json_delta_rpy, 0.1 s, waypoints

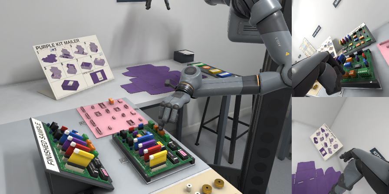R 505 -200 1239, 0 0 -100, 100 0 0, 96, tips 17 -13 122, 29 106 123, 6 107 125, -18 107 121. L 305 508 907, 13 41 -90, -21 -88 -43, 0, tips 23 -44 81, 24 -51 125, 6 -44 75, -13 -40 67. Base. Camera 159 1225 1342, 26 -88 -41, -96 -28 0

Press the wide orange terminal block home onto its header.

{"right": {"position": {"x": 2.5, "y": 3.6, "z": -0.2}, "rotation": {"roll": -0.2, "pitch": 0.1, "yaw": 0.0}}, "left": {"position": {"x": 0.6, "y": 1.6, "z": -14.2}, "rotation": {"roll": -1.1, "pitch": 0.9, "yaw": 0.3}, "thumb": {"thumb_x": 0.0, "thumb_y": -0.2, "thumb_z": 0.0}, "index": {"index_x": -0.1, "index_y": 4.1, "index_z": -1.4}, "middle": {"middle_x": 0.0, "middle_y": 0.0, "middle_z": -0.1}, "ring": {"ring_x": 0.1, "ring_y": 0.0, "ring_z": -0.1}}, "base": {"forward": 0.1, "left": 0.0, "turn_left": 0.0}}
